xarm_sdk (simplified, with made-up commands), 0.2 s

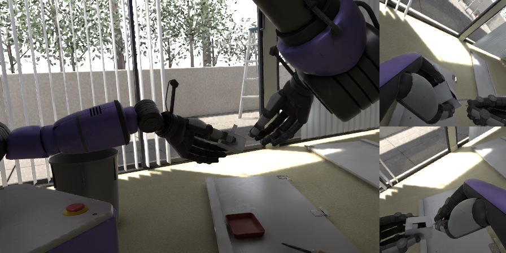R 992 -228 312, -22 66 -72, 97 8 -23, 0, tips 26 73 217, 37 90 219, 8 87 218, -22 88 213, -49 92 191. L 949 -124 280, 53 -79 -31, -69 -62 38, 54, tips 26 -41 217, 36 -121 220, 7 -121 219, -22 -116 213, -48 -119 191. Camera -57 -600 505, 84 53 -15, 53 -85 -6
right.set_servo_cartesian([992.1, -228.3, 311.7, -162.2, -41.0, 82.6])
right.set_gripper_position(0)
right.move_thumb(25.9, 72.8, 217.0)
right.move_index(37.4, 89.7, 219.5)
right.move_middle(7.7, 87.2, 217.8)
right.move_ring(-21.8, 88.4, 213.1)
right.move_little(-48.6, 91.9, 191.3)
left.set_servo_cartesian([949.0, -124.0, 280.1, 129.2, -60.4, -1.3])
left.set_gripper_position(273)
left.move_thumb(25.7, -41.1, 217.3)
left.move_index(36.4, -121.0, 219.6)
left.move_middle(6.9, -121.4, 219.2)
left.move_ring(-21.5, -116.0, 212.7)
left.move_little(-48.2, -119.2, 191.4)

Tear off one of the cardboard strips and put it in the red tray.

right.set_servo_cartesian([993.9, -233.6, 316.3, -162.2, -41.0, 82.6])
right.move_thumb(34.0, 89.3, 211.3)
right.move_index(35.1, 72.0, 211.9)
right.move_middle(7.9, 84.7, 216.5)
left.set_servo_cartesian([949.0, -123.7, 279.9, 129.2, -60.4, -1.3])
left.set_gripper_position(200)
left.move_thumb(26.4, -54.7, 214.6)
left.move_index(36.0, -111.6, 217.7)
left.move_middle(7.1, -117.2, 218.0)
left.move_ring(-21.6, -115.9, 212.8)
left.move_little(-48.2, -119.7, 191.4)
